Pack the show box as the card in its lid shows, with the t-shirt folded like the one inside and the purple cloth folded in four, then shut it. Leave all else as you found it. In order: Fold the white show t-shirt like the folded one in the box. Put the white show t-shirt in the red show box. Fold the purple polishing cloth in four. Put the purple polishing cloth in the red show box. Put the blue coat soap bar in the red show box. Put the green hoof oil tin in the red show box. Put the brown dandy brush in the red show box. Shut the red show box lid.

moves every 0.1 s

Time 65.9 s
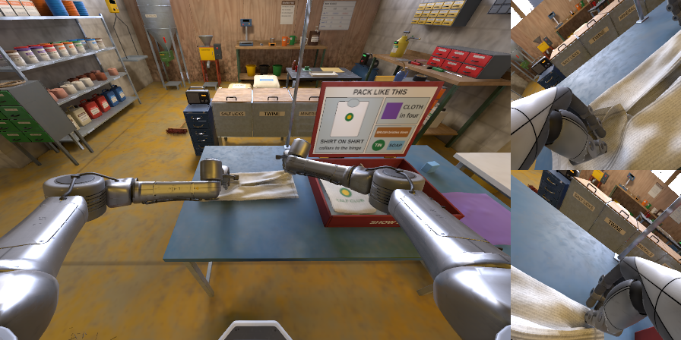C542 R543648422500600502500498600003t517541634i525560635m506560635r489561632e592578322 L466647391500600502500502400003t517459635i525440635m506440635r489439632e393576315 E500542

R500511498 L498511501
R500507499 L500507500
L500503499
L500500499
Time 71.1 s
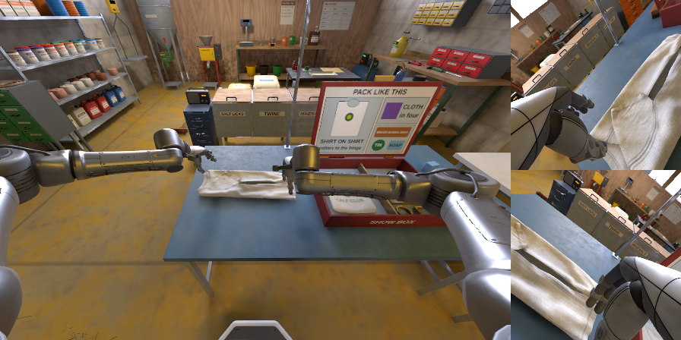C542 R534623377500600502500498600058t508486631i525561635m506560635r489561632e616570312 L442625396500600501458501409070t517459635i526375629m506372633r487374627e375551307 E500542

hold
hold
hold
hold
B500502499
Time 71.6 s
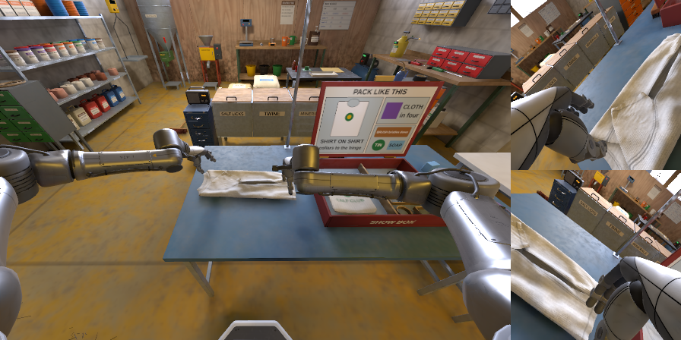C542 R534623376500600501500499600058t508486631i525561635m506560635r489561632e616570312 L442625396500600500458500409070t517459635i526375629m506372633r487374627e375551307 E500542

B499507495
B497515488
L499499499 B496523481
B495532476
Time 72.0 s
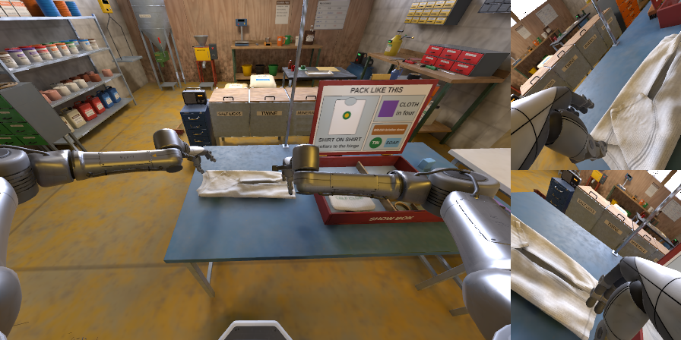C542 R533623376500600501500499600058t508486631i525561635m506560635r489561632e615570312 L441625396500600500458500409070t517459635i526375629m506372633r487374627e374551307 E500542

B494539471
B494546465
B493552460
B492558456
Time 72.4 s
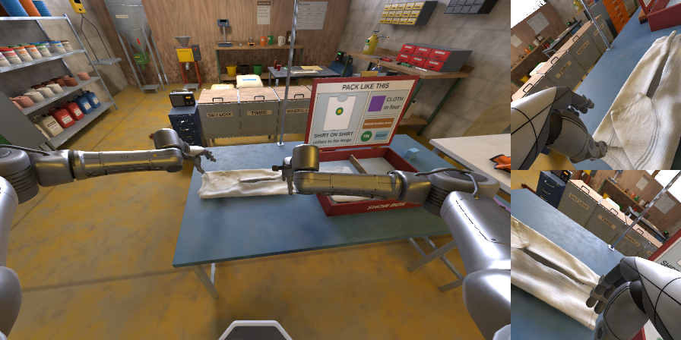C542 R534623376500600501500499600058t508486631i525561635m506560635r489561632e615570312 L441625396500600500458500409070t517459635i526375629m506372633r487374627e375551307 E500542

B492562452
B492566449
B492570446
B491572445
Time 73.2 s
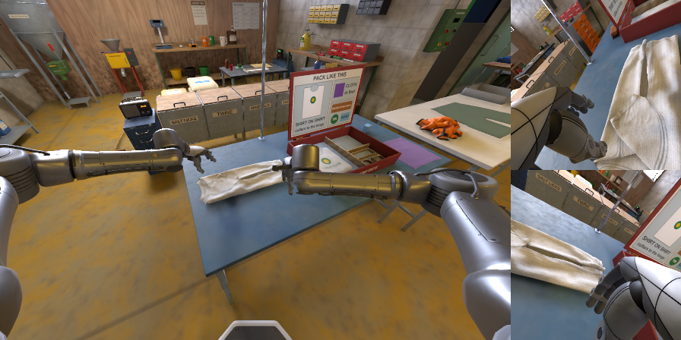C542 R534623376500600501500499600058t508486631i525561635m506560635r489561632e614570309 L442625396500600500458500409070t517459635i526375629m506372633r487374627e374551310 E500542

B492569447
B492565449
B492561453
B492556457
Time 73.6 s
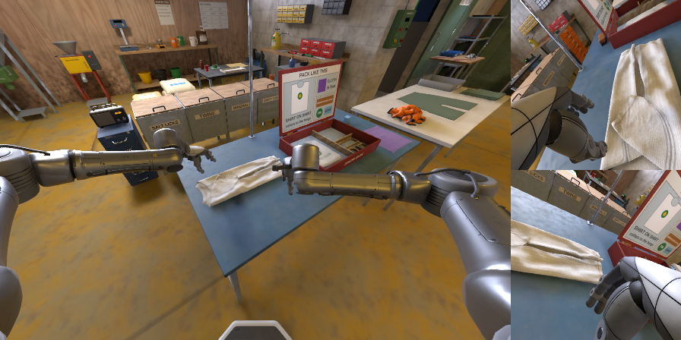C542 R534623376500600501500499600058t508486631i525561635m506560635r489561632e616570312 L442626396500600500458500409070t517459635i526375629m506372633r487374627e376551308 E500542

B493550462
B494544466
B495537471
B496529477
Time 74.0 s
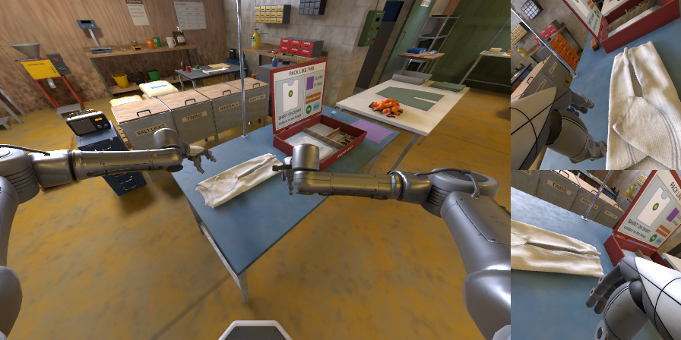C542 R534623376500600501500499600058t508486631i525561635m506560635r489561632e616570312 L442625396500600500458500409070t517459635i526375629m506372633r487374627e376551308 E500542

B497521484
B498513490
R502499499
hold
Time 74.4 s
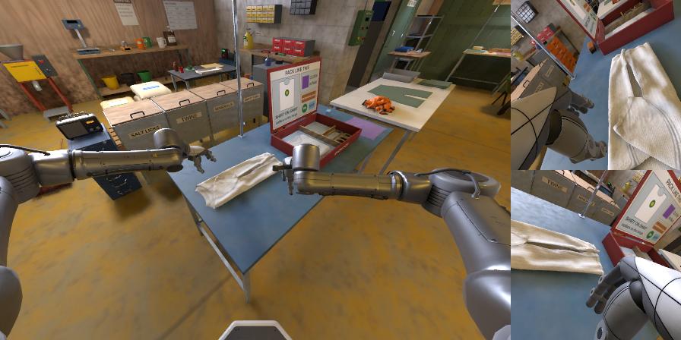C542 R534623376500600501500499600058t508486631i525561635m506560635r489561632e616570312 L442625396500600500458500409070t517459635i526375629m506372633r487374627e376551308 E500542

hold
hold
hold
R498499498t500503501i500502501m500503500r500503500 L499499499t500503500i500503502m500506501r501506502
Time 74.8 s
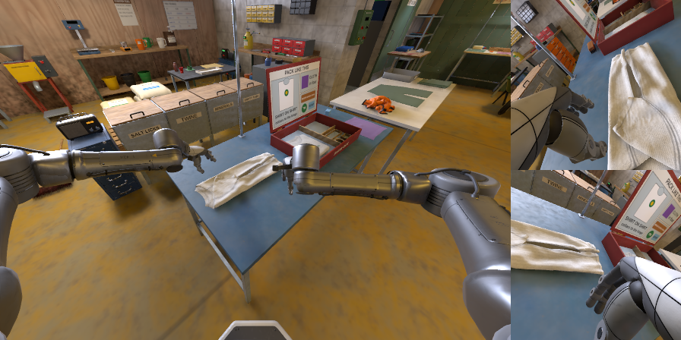C542 R534623376500600501500499600058t508486631i525561635m506560635r489561632e615570312 L442625396500600500458500409070t517459635i526375629m506372633r487374627e375551307 E500542

R489499496500502500500t502511503i500514501m500514500r500514500 L497499502500502500500t498514500i499518506m500519502r501516504
R479499493500504501500t502514502 L493499505500505500500i499521506m500521502r501518503
R468500491501506501500t502514501 L490499508500507499500i499517503m500518501r501516502
R461500489501508501500t502511500 L488499509500508499500i500508499m500512500r500512500
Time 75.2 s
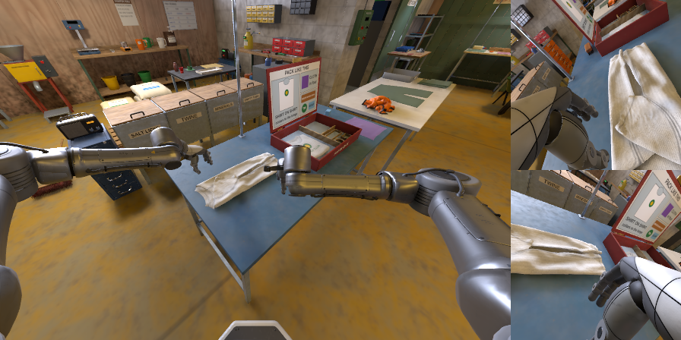C542 R526623374499600501505499600057t510500634i525574636m507573635r489574632e609573315 L439626398501600500452500412061t515472635i525397636m506394635r488394631e376549308 E500542

R458500489500508500500t502510500e459511519 L488500509499508499500t499505499i500506499m500510500r500511500
R460500489500508500500t502510500e459508517 L490500507499509499500i500507500m500510500r500511500
R462501490501508501500t502510500e459509514 L491500506500509499500i500509500m500510500r500511500
R463501491501508501500t502511500e459511511 L493500505500509499500i500511500m500511500r500511500
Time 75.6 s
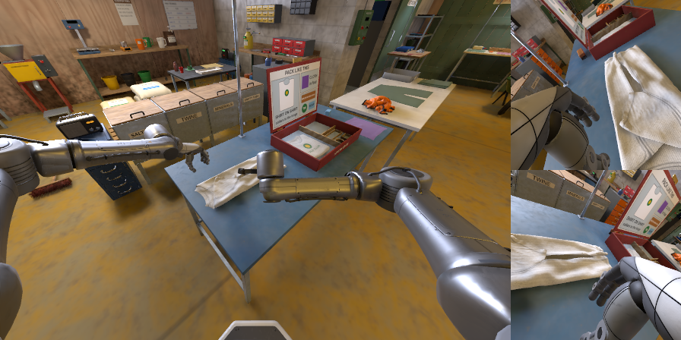C542 R509624370498600502517498598045t512513634i525574636m507574635r489575632e593577322 L435626402502600499442500419054t514477634i525406636m506407635r489408631e377547309 E500542

R464502492500508501500t502511501e459509510 L494500503500508500500i500511500m500511500r500510500
R465502493500508501500t501507500 L495500502500508500500t499504500i500511500m500511500r500510500e508502508
R467502494501508501500t501506500 L496501502499509499500i500510500m500511500r500510500
R469502494501508501500i500499500 L497501501499509499500i500506500m500505500r500505500
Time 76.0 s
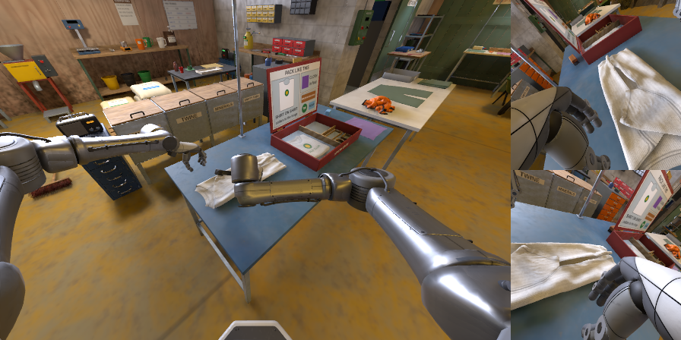C542 R496625368498600502528498596035t514523634i525574636m507574635r489575632e576581326 L432627404503600498433501425044t514479634i525419636m506420635r489420631e379547311 E500542

R470503495501508501500t500507499i500496499m500499499 L498502500500509499500i500505500m500504500r500504500
R470503496501508501500t500502500i500500499m500501500 L498502499500509500500t501490499i500505499m500502499
R471504497501508501500t500501500i500501500m500501500e463503500 L499502499499509500500t500499500i500502500m500501500r500501500
R473504497500508501500e466495502 L499503499499509499500t500498500m500501500
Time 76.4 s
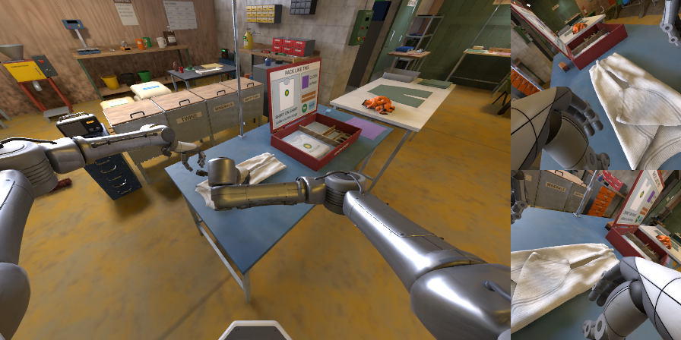C542 R481627366497600504540498592030t515527634i525573635m507574635r489575632e560584326 L431628404504600497423501436034t514476633i525426635m506425635r489425631e381552312 E500542

R474504499500508501500e468488504 L500504499499509499500t500498501
R475504500501508501500e469485504 L500504498500508499500t501489498i500506498m500503499
R476505500501508501500e469485502 L500504497500507499500t502476494i499514496m500507498
R478505501501508501500e471486500 L501505496500507499500t500500501i500499500m500499500
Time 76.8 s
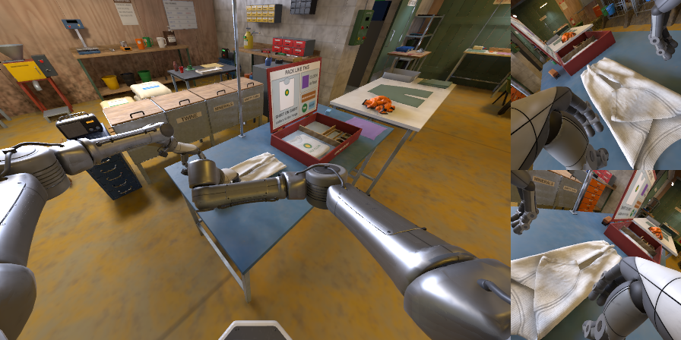C542 R471628367496600505550498587031t515527634i525574636m507575635r489575632e547578327 L430630404505600496417502445026t515470633i525429634m506427635r489425631e383555313 E500542

R479507502501507501500e470486499 L504509494500506500500
R480511503501507501500e470487498 L506514492500504501500t498511503
R481519504500507501500e468491495 L508519489500504501500
R483524505500506501500e470501491 L509520488500504500500
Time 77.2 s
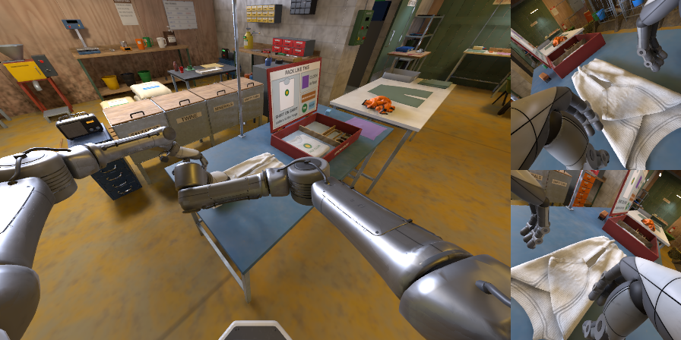C542 R461635368496600505560498580031t515527634i525574636m507575635r489575632e535573326 L432636401505600495412502452030t515472634i525426635m506426635r489425631e385559314 E500542

R487522504500504501500e475502491 L509517489500503500500
R492517502501503500500e481499493 L507512492500502500500
R497508501e488498496 L504506495
Re495499498 L502501497
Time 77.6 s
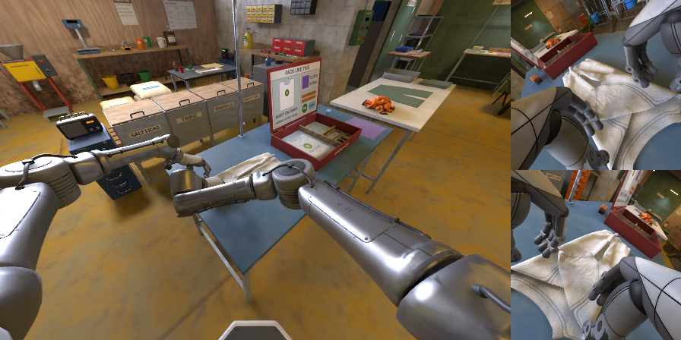C542 R457642370496600506564498577031t515527634i525574636m507575635r489575632e527573324 L435643398505600495411502455031t515472634i525426635m506425635r489425631e385562313 E500542

R501499499500500501500
hold
hold
hold
R502499499 L501498499
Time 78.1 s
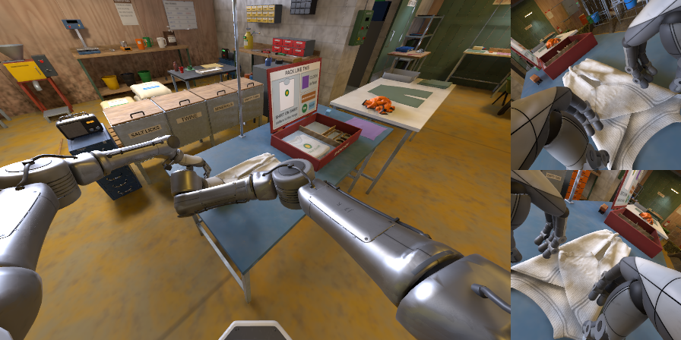C542 R457643370496600506564498577031t515527634i525574636m507575635r489575632e527573324 L435643398505600495411502455031t515472634i525426635m506425635r489425631e385563313 E500542

L502498500
hold
hold
hold
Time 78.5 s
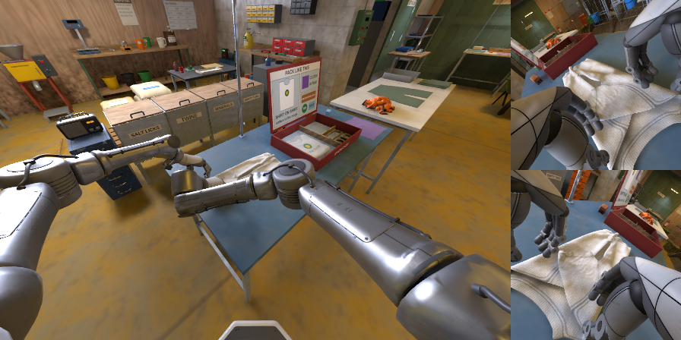C542 R457643370496600506564498577031t515527634i525574636m507575635r489575632e527573324 L435643398505600495411502455031t515472634i525426635m506425635r489425631e385563313 E500542

R500507499e493497499 L502507496
R499514500e490497497 L502515495
R500517500e491502496 L502518496
R501515499 L502514498
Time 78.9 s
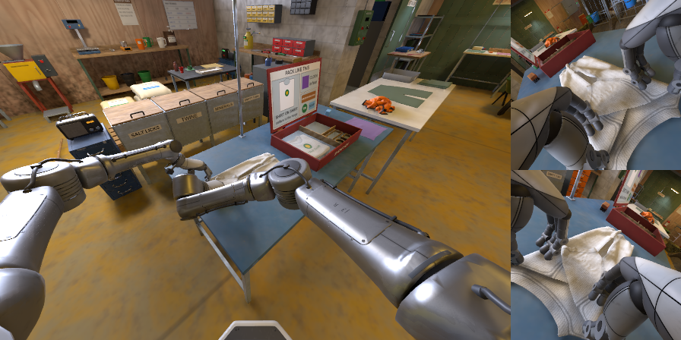C542 R457648370496600506564498577031t515527634i525574636m507575635r489575632e525572323 L436649397505600495411502455031t515472634i525426635m506425635r489425631e386565313 E500542

R501512498 L502511498
R501508499 L501507499
R501504499 L501505499
R501502499 L501503498
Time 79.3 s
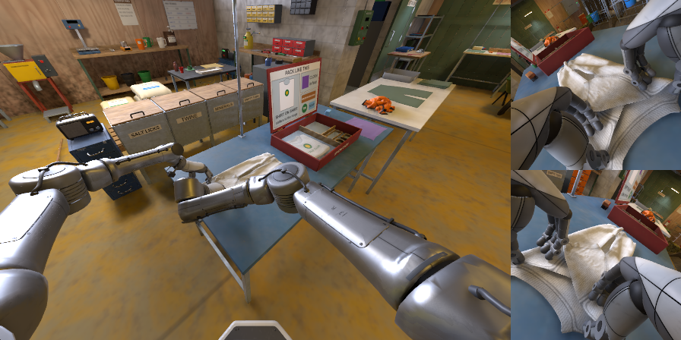C542 R457652371496600506564498577031t515527634i525574636m507574635r489574632e524575322 L436652397505600495411502455030t515472634i525426635m506426635r489425631e387568314 E500542

hold
Rr500501500 Lm500500501
R501501499m500500501
Li500499501
Rt500501500i500498500m500499501r500498500 Lt500498500i500500501m500501500r500502500
R502501500t501504500i500495500m500496500r500495500 L501501499t501495500i500504500m500504500r500505500
R503501500i500495500m500495500r500495500 L502501500i500506500m500505500
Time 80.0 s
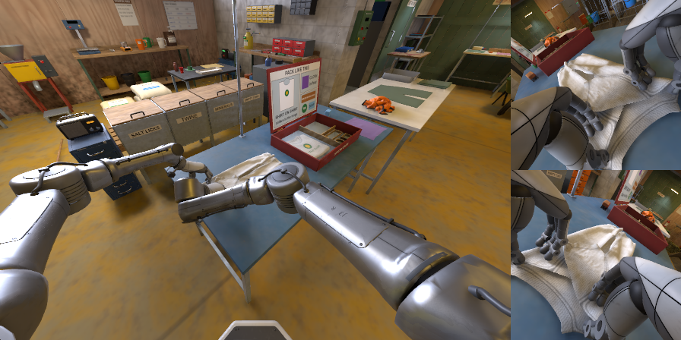C542 R457652371496600506564498577028t515528634i525572636m507573635r489573631e524575322 L436652398505600495411503455027t515471634i525427636m506427635r489427631e387568314 E500542

R503501500t501504500i500494500r500495500 L503501500t501496500i500506500r500504500
R503501500t501503501i500494500m500496501r500495500 L503501500t501496500i500506500m500504500r500505500
R503501500t501503501i500494500m500496501r500495500 L502501500t501496500i500506499m500504500
R503501500t501504500i500493499m500496500r500495500 L502501500t501496500i500507499m500504500r500504500
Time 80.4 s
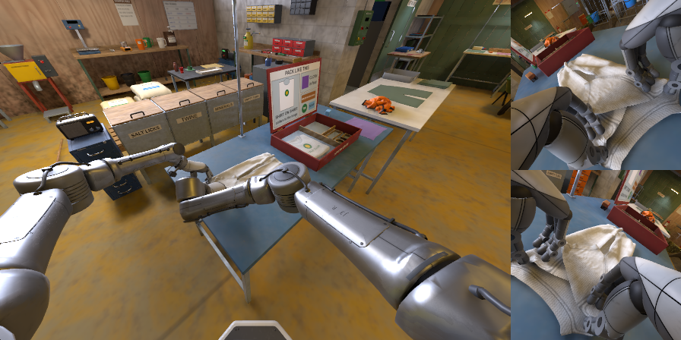C542 R458652372496600506564498577018t515532635i525566636m507567635r489567631e525575323 L437652398505600495411503455018t516467634i525434636m506432635r489433631e388569314 E500542

R503501500t501506499i500493499m500495500r500495500 L502501500t501496500i500506500m500504501r500505500
R503501501t501507499i500494499m500496500r500495500 L502501500t501495500i500505500m500504501
R503501501t501505500i500495500m500496501r500495500 L502501500t501495500i500506500m500504501r500505500
R503501500t501504500i500495500m500496500r500495500 L502501501t501494500i500506500m500505500r500505500
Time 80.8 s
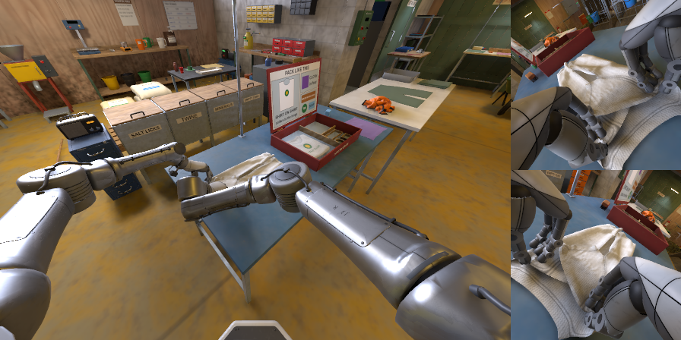C542 R459652372496600506564498577005t517538634i525559635m507561635r489560631e526575323 L437652399505600495411503455008t516463635i525441636m506437636r489439631e389569315 E500542

R503501500t501504500i500495500m500496500r500495500 L502501501t501493500i500506500m500505500r500505500
R503501500t501505500i500494499m500495500r500495500 L503501501t501493500i500507499m500506500r500505500
R502501500t501506500r500495500 Lt501491499m500506500r500505500
Rt501503499m500495500 Lt501495499m500506500r500505500
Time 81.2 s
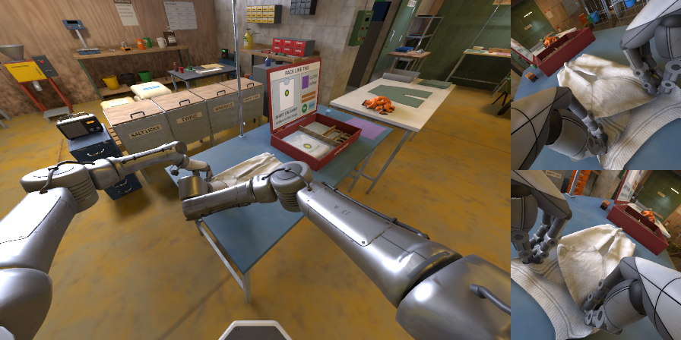C542 R459651373496600506564498577000t516539636i526554636m507557635r489553632e526575323 L438652400505600495410502456000t517459636i525448635m507443636r489445631e390569316 E500542

Ri499497499m500495500 Lt501493498i499499500m500501499
Rt501507499i499499500m500499500 Lt503479493i497507498m499505497
Rt503522494i497492497m499497498 Lt504466485i495514494m499509495
Rt505536485i495484493m499493495 Lt506458477i494520489m499513493
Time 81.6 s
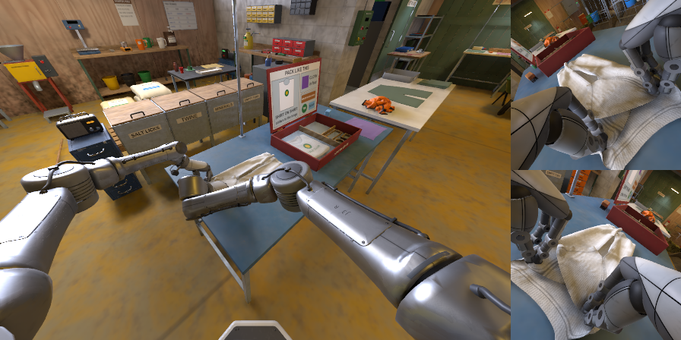C542 R459651373496600506564498577000t517540636i525554636m507556636r489552631e526575323 L438652400505600495410502456000t518455635i527449635m506443636r489448631e390569316 E500542

Rt506544477i494478489m499488494 Lt505460478i493519490
Rt506544477m499487494 Lt505461478i492517491
Rt505539479 Lt505462479i492520490
Rt505539478 Lt505462479
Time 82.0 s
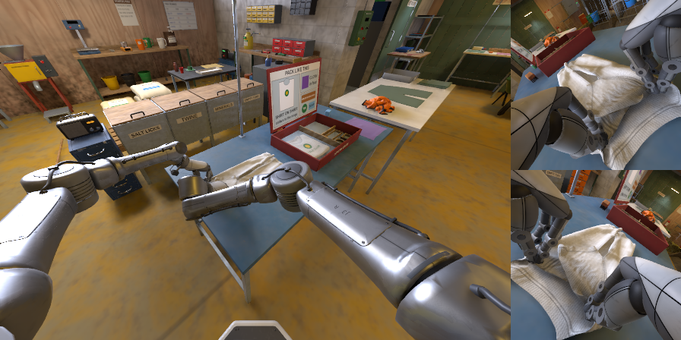C542 R459651373496600506564498577000t518545635i525550634m507557636r489552631e526575323 L438652400505600495410502456000t518452634i525446636m507442636r489448631e390569316 E500542

Rt505540478 Lt505462479
Rt505540478 Lt505462479
Rt505540478 Lt505462478
R501501499t505540478 Lt505462478
R502496499499500501500t505540478 L501496499499500501500t505462478
R503490500498500502500t505540478 L502489500498500503500t505462478
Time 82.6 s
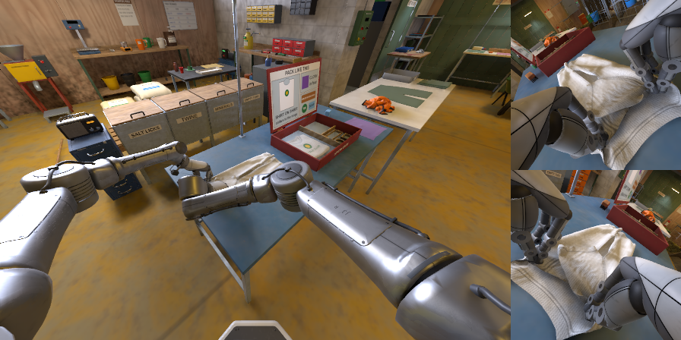C542 R459651373495600506564499577000t518545635i525551635m507557636r489552631e527574324 L438651400505600495410502455000t518452634i526447635m507442636r489448631e390569316 E500542

R505483502498500503500t505540478 L504482502497500504500t505462479e508485509
R506477503497500504500t505539479 L506477502497500504500t505462479
R507476503496500505500t505539478e514485509 L508476503497500504500t505462479
R508478504496500505500t505539478i494480489 L508477504496500505500t505462479
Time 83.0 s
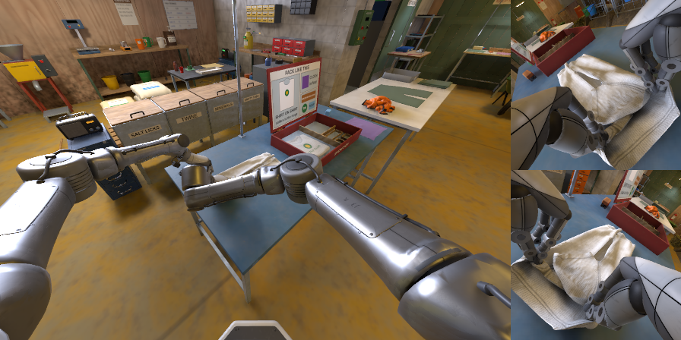C542 R461643374490599501564505577000t518545635i525551635m507557636r489552631e533570327 L440643401499600490411495456000t518452634i526447635m507442636r489448631e392562318 E500542

R509479506496500505500t505539478 L509479505496500505500t505462479
R510480507496500505500t505539478 L510479506496500505500t505462479
R512480508496500505500t505539478 L512479507496500505500t505462479
R514481508496500505500t505539478 L514480508496500505500t505462479
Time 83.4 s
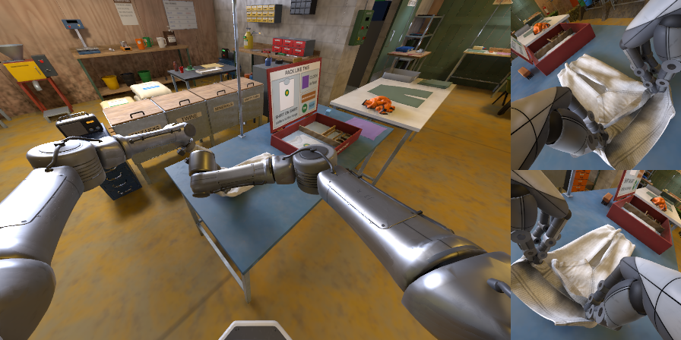C542 R464636376484599497563513576000t518545634i525552635m507557636r489552631e541565330 L443636403493599485411487456000t518452634i526447635m507442636r489448631e398556323 E500542

R515481510496500505500t505539478 L515481509497500505500t505462479
R515483510496500504500t505539478 L515482510497500505500t505462479m499515493
R513486509497500503500t505539478 L513486509497500504500t505462479
R510490506498500503500t505539478 L510490506498500503500t505462479
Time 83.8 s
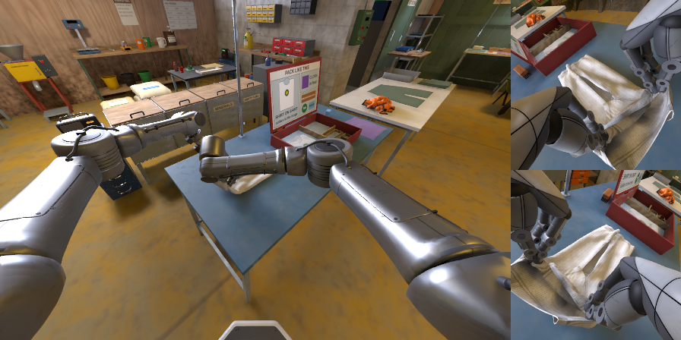C542 R470628381477597491562522575000t518545634i525552635m507557636r489552631e548562332 L448629408486597479412478457000t518452634i526447635m507442636r489448631e409553328 E500542

R506495503t505539478 L506494502499500502500t505462479i492522489
Rt505539478 Lt505462478
Rt505539478 Lt505462478
Rt505539478 Lt505462478
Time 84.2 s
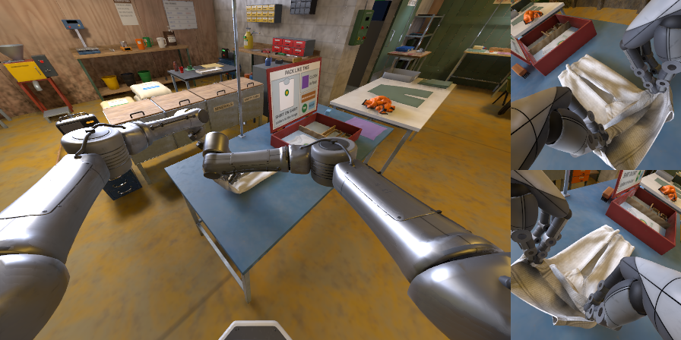C542 R471627382476596490562524575000t518545634i525552635m507557636r489552631e550562332 L450627409485596478413476457000t518452634i526447635m507442636r489448631e412553329 E500542

Rt505539478 Lt505462478
Rt505539478 Lt505462478
Rt505539478 Lt505462478
Rt505539478 L502499498t505462478
Rt505539478 Lt505462478
Rt505539478 Lt505462478
Rt505539478 Lt505462478
Rt505539478 Lt505462478
Rt505539478 Lt505462478
Rt505539478 Lt505462478
Rt505539478 Lt505462478
Rt505539478 Lt505462478
Rt505539478 Lt505462478
Rt505539478 Lt505462478
Rt505539478 Lt505462478
Rt505539478 Lt505462478
Rt505539478 Lt505462478
Rt505539478 Lt505462478
R501498499t505539478 Lt505462478
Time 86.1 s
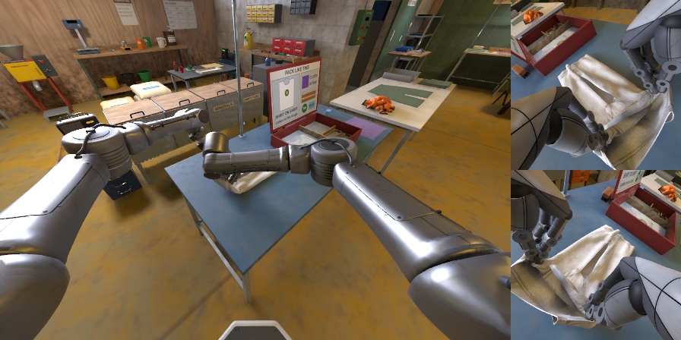C542 R471627382476596490562523575000t518545634i525552635m507557636r489552631e550562332 L450628409485596478413476457000t518452634i526447635m507442636r489448631e412553329 E500542

R503494500500500501500t505539478 L503494499t505462478
R505489502499500501500t505539478e504493501 L505489501499500501500t505462478
R507486503499500502500t505539478e504490503 L507485502499500502500t505462478
R508485504498500502500t505539478 L508484502499500503500t505462478
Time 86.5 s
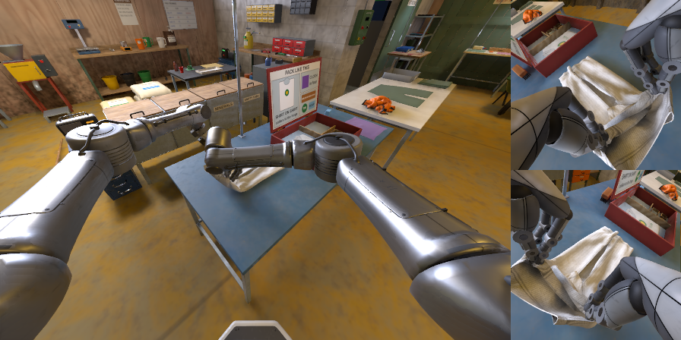C542 R473623383474596489561526575000t518545634i525552635m507557636r489552631e552559333 L452623410483596477413475457000t518452634i526447635m507442636r489448631e415551330 E500542

R507485503498500502500t505539478 L506484502499500503500t505462478
R507485503498500502500t505539478 L506484502498500502500t505462478
R505489502t505539478 L505489501t505462478
Rt505539478 Lt505462478
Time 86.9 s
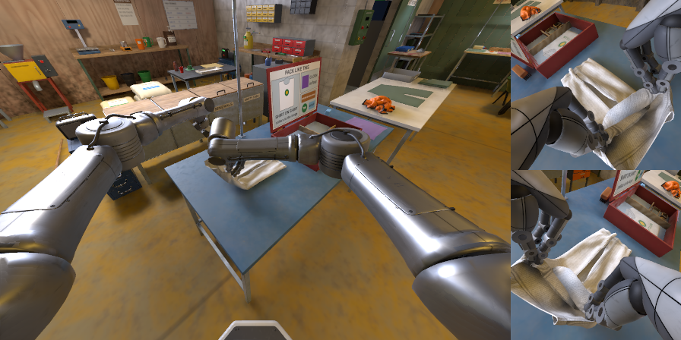C542 R474618385472595487561529574000t518545634i525552635m507557636r489552631e554556333 L453619411481595475414472458000t518452634i526447635m507442636r489448631e420549332 E500542

Rt505539478 L501498498t505462478
Rt505539478 Lt505462478
Rt505539478 Lt505462478
Rt505539478 Lt505462478
Rt505539478 Lt505462478 B504495500
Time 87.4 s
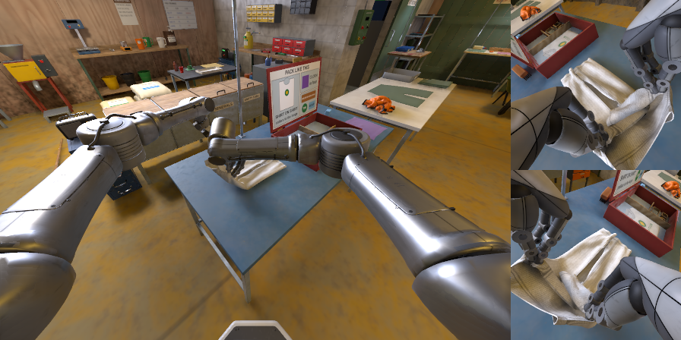C542 R474618385472595487561528574000t518545634i525552635m507557636r489552631e554556333 L453619411481595475414472458000t518452634i526447635m507442636r489448631e421549332 E500542

Rt505539478 Lt505462478 B513484500
Rt505539478 Lt505462478 B523471500
Rt505539478 Lt505462478 B530462500
Rt505539478 Lt505462478 B534458500
